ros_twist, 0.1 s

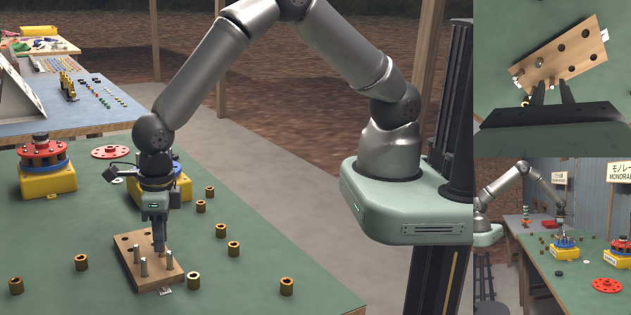R 565 224 55, 0 0 -100, 1 -100 0, 28. Base. Camera 434 1013 527, -3 -94 -35, -100 3 0

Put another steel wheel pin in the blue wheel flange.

twist: {linear: {x: 0.006, y: 0.000, z: -0.019}, angular: {x: 0.08, y: 0.02, z: 0.09}}
gripper: {position: 0.029}
cmd_vel: {linear: {x: 0.000, y: 0.000}, angular: {z: 0.00}}
